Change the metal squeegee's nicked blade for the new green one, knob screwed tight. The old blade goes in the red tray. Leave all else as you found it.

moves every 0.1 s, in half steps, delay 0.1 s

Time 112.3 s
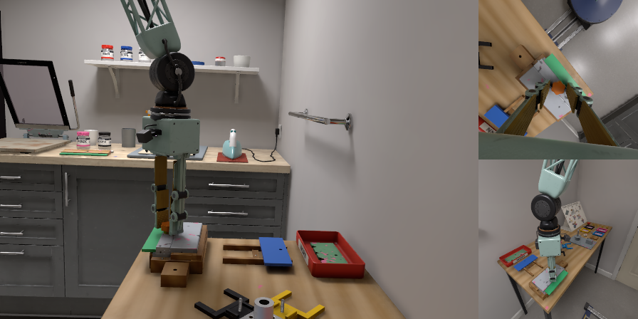C508 R462567466500600500424500565048e409380440

R500500500500422500500
R500500500500420500500
R500500500500420500500
R500500500500420500500
R500500500500422500500
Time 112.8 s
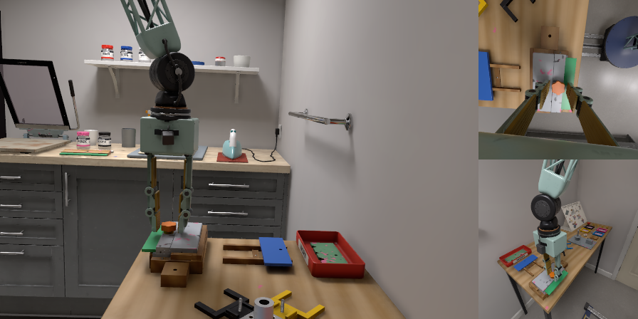C508 R462567466500600500400500494048e409380440

R500500500500422500500
R500500500500420500500
R500500500500420500500
R500500498500420500500
R500500498500422500500
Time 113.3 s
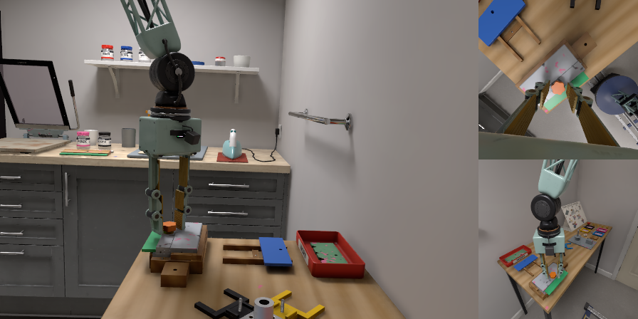C508 R462567466500600500433500426048e409380440

R500500500500422500500
R500500502500420500500
R500500500500422500500
R500500500500430500500
R500500500500444500477
